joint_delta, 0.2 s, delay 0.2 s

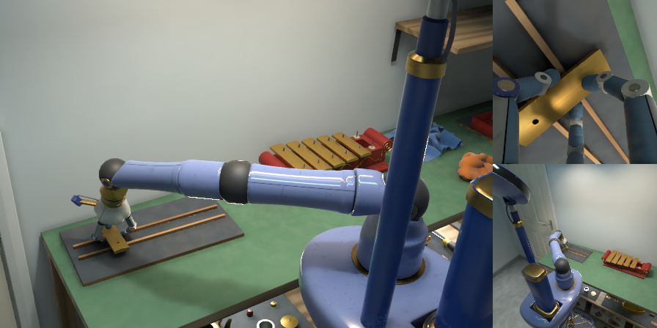R joints -55 87 -53 33 44 56 98, 630 434 35, 36 -2 -93, 41 -89 18, 34, tips 0 -28 146, 15 9 141, -25 16 146. Torso joints 587. Base. Camera -623 831 1042, 71 -47 -52, -53 -85 4

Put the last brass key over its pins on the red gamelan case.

R501496501501499504496485t499517493i499500501m519479488 B500500500
